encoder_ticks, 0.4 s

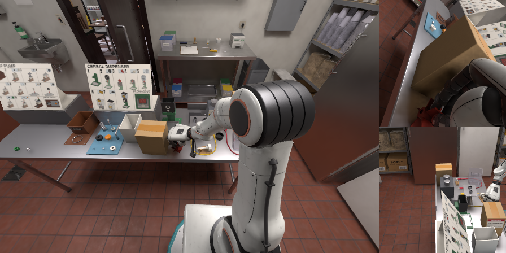R joints -15 17 130 -72 -36 37, 530 255 65, 26 7 -96, 28 95 14, 0, tips 21 56 176, 34 74 178, 8 76 178, -14 57 86, -30 57 78. Torso joints 471. Base. Camera 21 160 778, 68 2 -73, 3 -100 0
1876,2247,3526,1228,1642,2474,0,21,56,176,34,74,178,8,76,178,-14,57,86,-30,57,78,471,0,0,2048

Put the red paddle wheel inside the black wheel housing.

1876,2231,3527,1202,1645,2503,0,23,74,170,32,66,175,8,68,174,-15,58,81,-30,58,74,472,0,0,2048
